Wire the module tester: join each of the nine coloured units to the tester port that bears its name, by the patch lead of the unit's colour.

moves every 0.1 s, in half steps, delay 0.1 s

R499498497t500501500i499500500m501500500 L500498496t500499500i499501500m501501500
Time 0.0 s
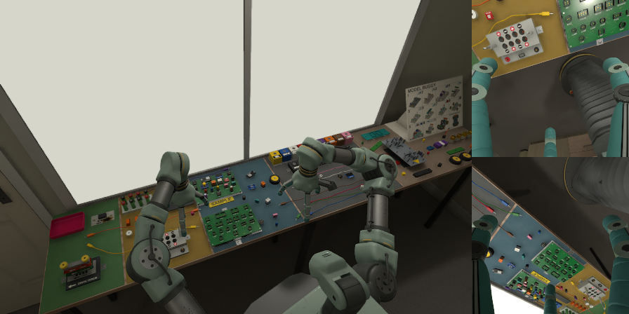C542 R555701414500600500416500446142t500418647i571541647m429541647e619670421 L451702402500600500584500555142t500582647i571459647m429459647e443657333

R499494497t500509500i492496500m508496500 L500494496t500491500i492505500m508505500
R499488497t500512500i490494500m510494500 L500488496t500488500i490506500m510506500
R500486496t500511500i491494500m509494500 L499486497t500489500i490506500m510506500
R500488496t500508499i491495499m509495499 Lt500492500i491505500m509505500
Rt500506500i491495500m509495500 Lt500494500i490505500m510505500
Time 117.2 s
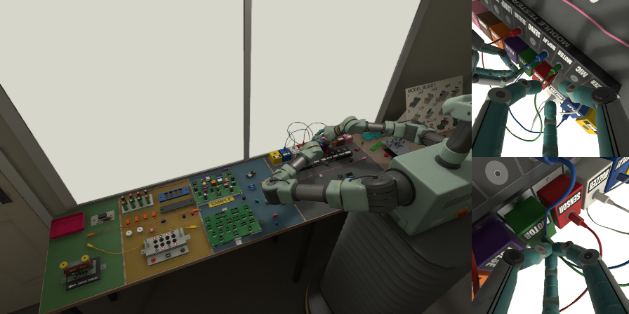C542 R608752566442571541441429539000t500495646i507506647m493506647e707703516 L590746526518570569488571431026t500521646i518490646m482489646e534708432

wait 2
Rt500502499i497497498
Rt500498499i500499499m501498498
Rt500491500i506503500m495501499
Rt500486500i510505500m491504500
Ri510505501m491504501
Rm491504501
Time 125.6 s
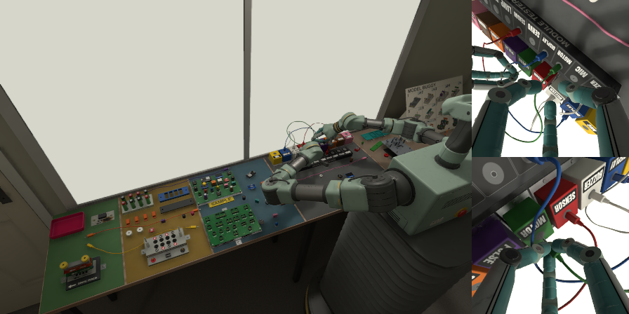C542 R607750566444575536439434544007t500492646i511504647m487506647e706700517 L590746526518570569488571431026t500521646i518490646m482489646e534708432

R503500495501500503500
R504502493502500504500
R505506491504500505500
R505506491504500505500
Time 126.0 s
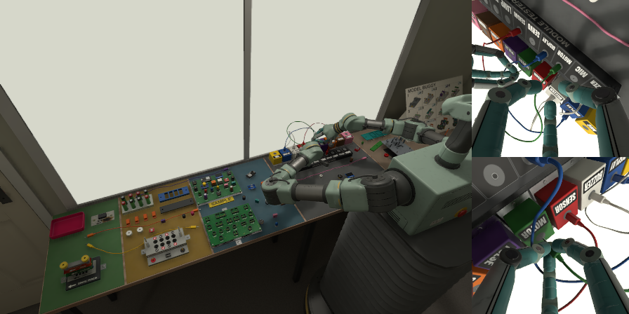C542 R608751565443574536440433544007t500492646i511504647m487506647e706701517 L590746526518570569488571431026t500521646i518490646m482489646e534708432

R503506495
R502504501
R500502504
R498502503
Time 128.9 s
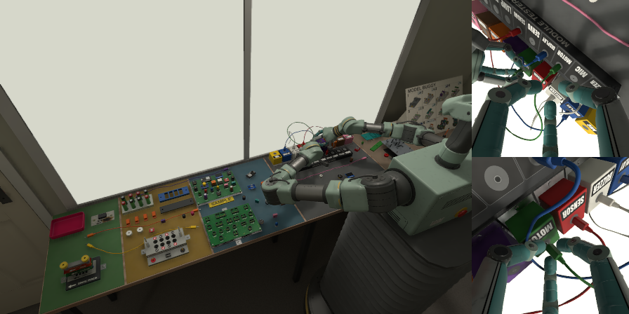C542 R607755566442572537442431542019t500484645i516509646m484509647e706705515 L590746526518570569488571431026t500521646i518490646m482489646e534708432

R499466502t500495502i499500500m501499500
R498470499t500505499i495497498m505497498
R501480498t500512496i490494495m510494495
Rt500513494i488493493m512493493
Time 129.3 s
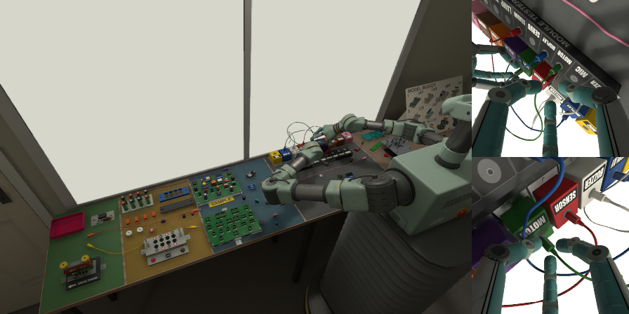C542 R607751566442572537441431543018t500480647i514508646m487508646e706702516 L590746526518570569488571431026t500521646i518490646m482489646e534708432

R501494498t500499501i504502502m496502502
Rt500499503i506504504m494504504
hold
Rt500503501
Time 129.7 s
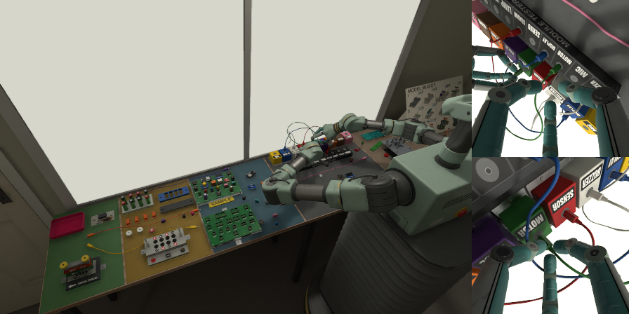C542 R607750566442572537441431543014t500485646i513507646m487507646e706702516 L590746526518570569488571431026t500521646i518490646m482489646e534708432

Rt500505500
Rt500506500
Rt500506500
Rt500506500
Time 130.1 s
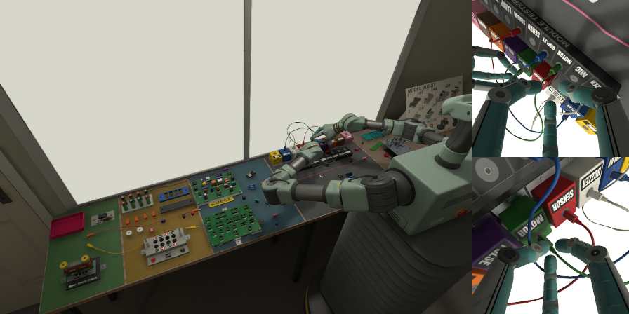C542 R607750566442572537441431543012t500491647i514508647m486508647e706702516 L590746526518570569488571431026t500521646i518490646m482489646e534708432

hold
Rt500506496i492496496m508495496
Rt500506496i491495496m509495496
hold
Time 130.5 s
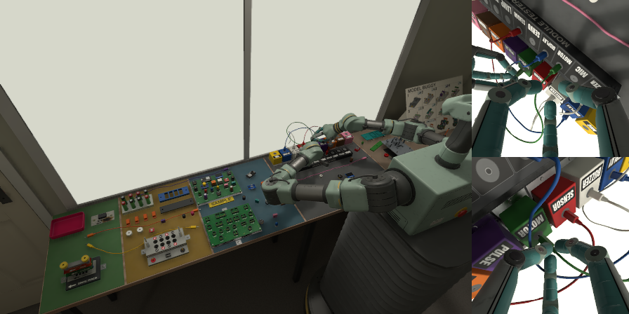C542 R607750566442572537441431543004t500496646i511507645m489506645e706702516 L590746526518570569488571431026t500521646i518490646m482489646e534708432

Ri495497498m506497497
Rt500504498i495496498m506496497
Rt500502502i500499502m501499502
Ri499499502
Rt500499501i498499501m502498501
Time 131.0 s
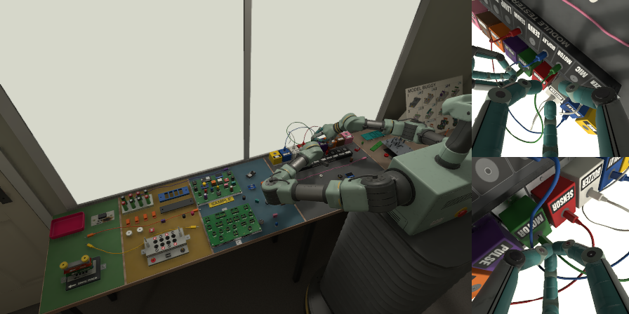C542 R607750566442572537441431543001t500497646i510506646m491506646e706702516 L590746526518570569488571431026t500521646i518490646m482489646e534708432

Rt500498500i496497500m505497500
R501504498t500498499i495497499m506496499
R502508497i494497499
R506508494i494497499m502499498
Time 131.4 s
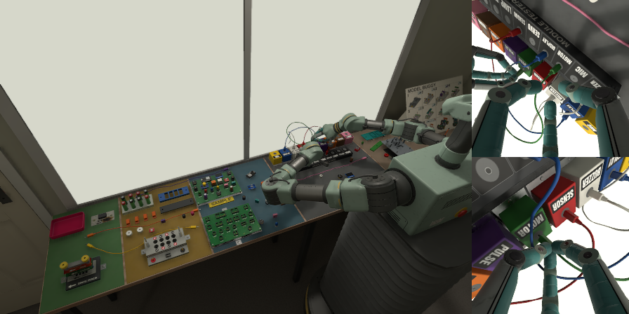C542 R607750566442572537441431543000t500494647i508504648m493504648e706702516 L590746526518570569488571431026t500521646i518490646m482489646e534708432

R510510492t500507497i491495495m509495495e503502499
R510516492m509494494
R508524495
R507530497
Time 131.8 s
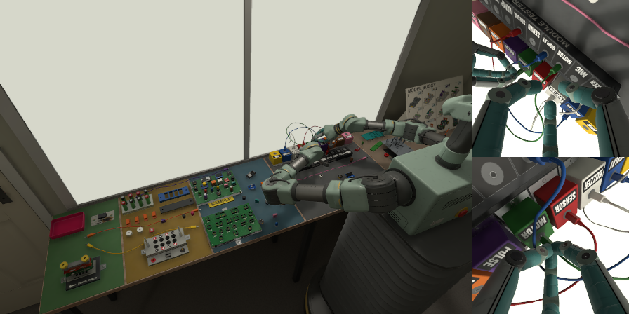C542 R608751566441572538442430542000t500498646i507505648m493505647e707702516 L590746525518570569488571431026t500521646i518490646m482489646e534708432

R505534496m509493495
hold
R503526495 L500498500
hold
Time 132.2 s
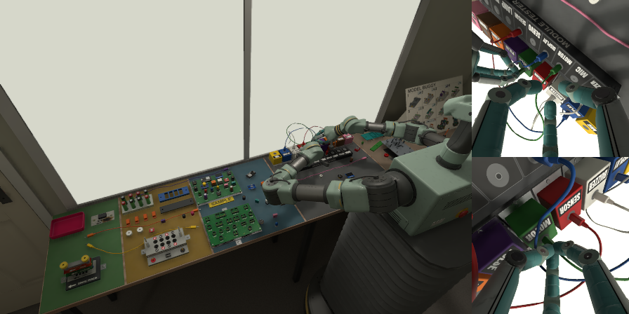C542 R608753566441571538443430542000t500498645i508507648m494508647e708704516 L591745525518570569488571431026t500521646i518490646m482489646e534708432

hold
R500516496
R500510496t500503498
R500504496t500498499i496494496m504494496
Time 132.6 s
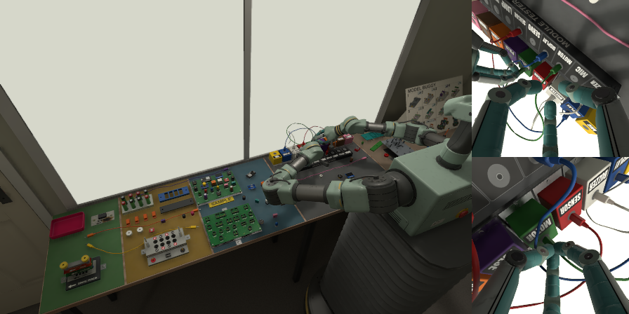C542 R608753566441571538443430542000t500498646i508508648m494508648e708704516 L590746525518570569488571431026t500521646i518490646m482489646e534708432

R500500496t500488501i504499498m495499498
R500500496t500483501i510503499m489502499
R500496496t500484502i511504500m488503500
Rt500491500i511504500m488504500
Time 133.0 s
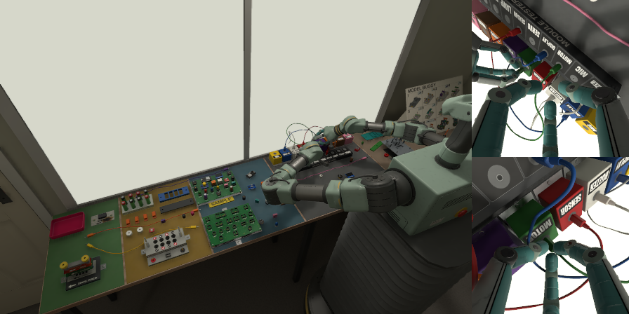C542 R608753565442572537442431543014t500485646i512508646m488508646e707703516 L590746526518570569488571431026t500521646i518490646m482489646e534708432

R502488497t500496500i505502500m495502500
R509484494i501501500m499501500
R515478490
R523468486t500501500
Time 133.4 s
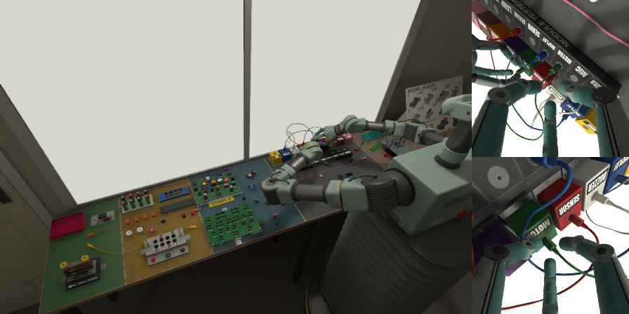C542 R608752565442572537441431543027t500479646i519511646m481511646e708703516 L590746526518570569488571431026t500521646i518490646m482489646e534708432

R530458481t500505498i495497498m504498498
R534446479t500507498i493496497m507496497
R533442476t500499500i500500501m500500501
R529448480
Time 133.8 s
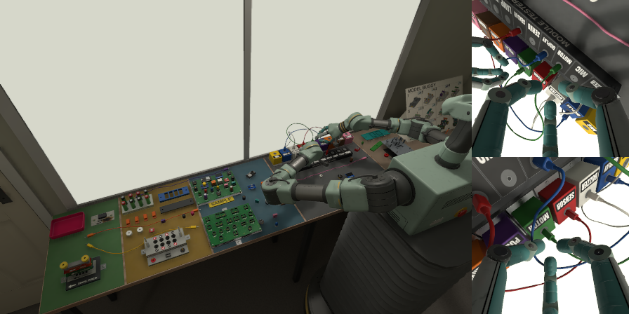C542 R613745562442572537441431543017t500484645i514508645m485508644e713700517 L590746526518570569488571431026t500521646i518490646m482489646e534708432

R521460485i504502502m496502502
R513476489
hold
hold
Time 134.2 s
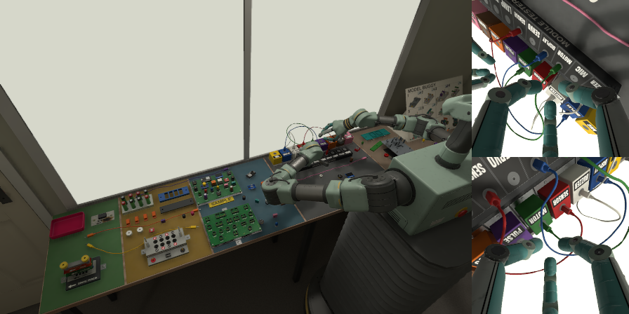C542 R616740560442572537441431543025t500480646i518510647m482510647e718697518 L590746526518570569488571431026t500521646i518490646m482489646e534708432

hold
hold
hold
R501496498
R499494497
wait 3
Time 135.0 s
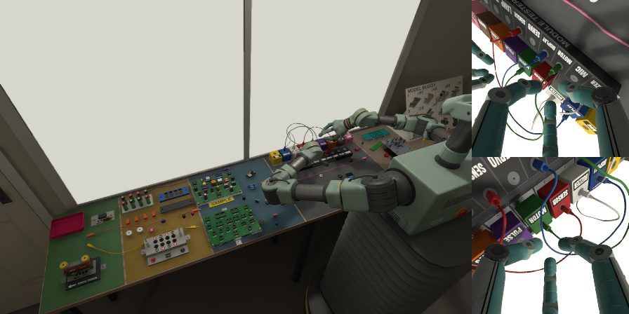C542 R616739560442572537441431543026t500480646i518510647m482510647e718696518 L590746526518570569488571431026t500521646i518490646m482489646e534708432

hold
R509490494501498498500 L498486487498504503500
R516480489500496496500 L496474476497508505500
R529464483501492494500 L489454456493514512500
R541454475501488491500 L482442445492522516500
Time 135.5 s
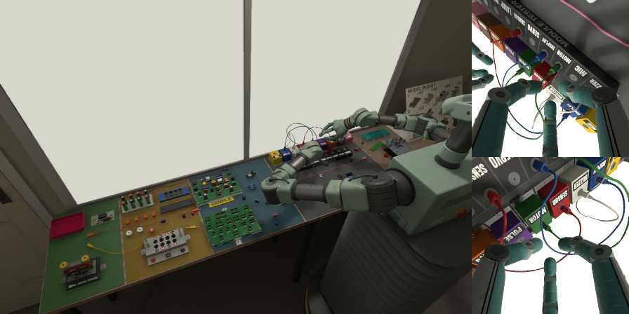C542 R617738560442573537441431542026t500480646i518510647m482510647e719696518 L590744524518571568486570430026t500521646i518490646m482489646e533706431

R560452474502482485500 L473444444488530523500
R577456477502476480500 L468456453487534525500
R588468483503472476500 L464468462485538528500
R591478489501470475500 L462474470485538528500
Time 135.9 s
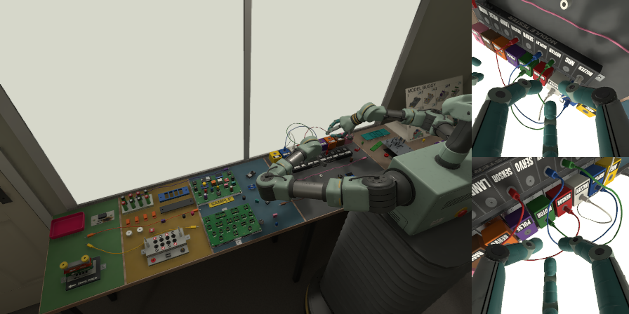C542 R625731556444576533432435536026t500480646i518510647m482510647e726689519 L586736516519576562469564430026t500521646i518490646m482489646e528696428

R590486494502468473500 L461476472484540530500
R592490495500468472500 L461478472485538528500
R590490494502468473500 L461478472485538528500
R590488494501468475500 L462478470485538528500
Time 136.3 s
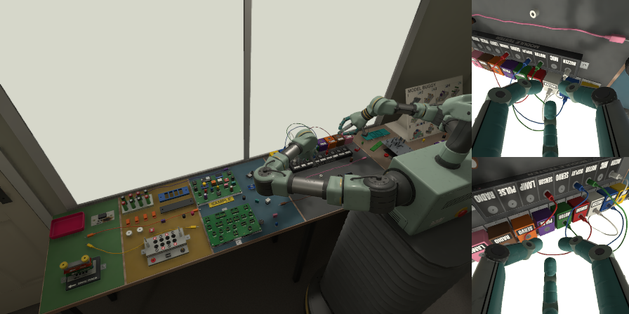C542 R640729554451584525419446522026t500480646i518510647m482510647e736682518 L579733511518584551444551435026t500521646i518490646m482489646e524687427

R589488493501468475500 L463476473484538530500
R590490494502468473500 L461478472484538530500
R590490494502468473500 L463478473484538530500
R590490494502468473500 L462478470485540528500
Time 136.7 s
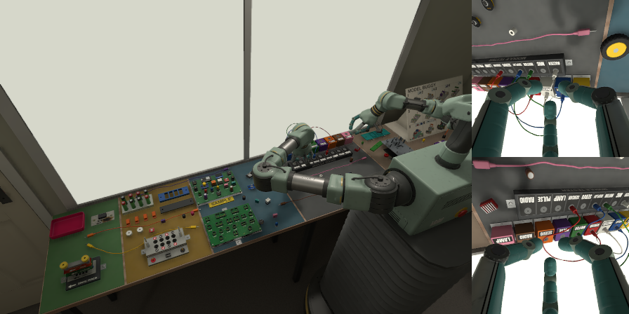C542 R655728553460590517409458506026t500480646i518510647m482510647e743678515 L573730506514591540424535445026t500521646i518490646m482489646e523681426

R590490494502468473500 L462478470485540528500
R590490494502468473500 L462478470485538528500
R589490493502468473500 L464478471485538528500
R589490493502468473500 L464478471484538530500
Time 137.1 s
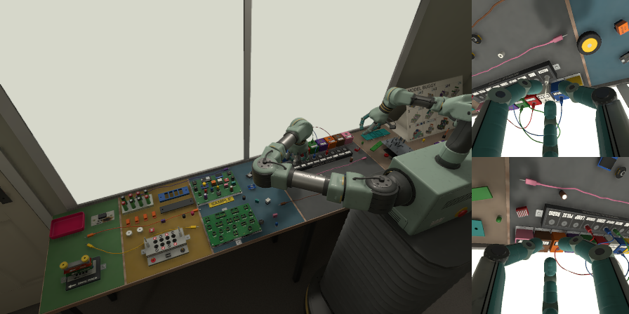C542 R670727552471595512405472488026t500480646i518510647m482510647e750674513 L566727502506595530409518462026t500521646i518490646m482489646e523676426

R589490493502468473500 L464480471484538530500
R589490493502468473500 L463480473484538530500
R589490493502470473500 L463480473485538528500
R589492493502470473500 L464480471485538528500
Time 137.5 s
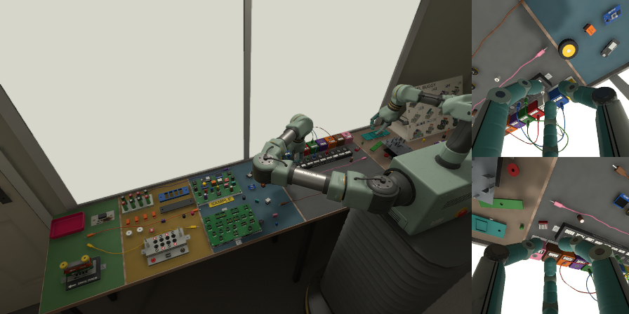C542 R685726552483598509405487471026t500480646i518510647m482510647e755671510 L560724497496598521402500482026t500521646i518490646m482489646e522671427

R589490493502470473500 L462478470485538528500
R589490493502468473500 L463480468486538531500
R589490493502468473500 L462478470487538529500
R587492492502468473500 L465480469485538528500
